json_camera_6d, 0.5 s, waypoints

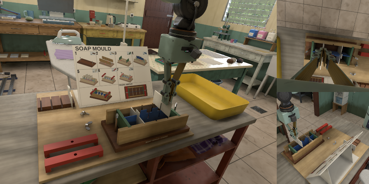R 115 26 684, -13 89 45, -88 11 -47, 3. Camera 484, 13 -89 -45
{"arm": {"position": [0.115, 0.026, 0.684], "rotation": [0.464, 0.451, -0.762, -0.877, 0.112, -0.468], "gripper": 0.003}}

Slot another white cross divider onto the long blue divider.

{"arm": {"position": [0.114, 0.035, 0.690], "rotation": [0.465, 0.452, -0.761, -0.877, 0.116, -0.467], "gripper": 0.000}}
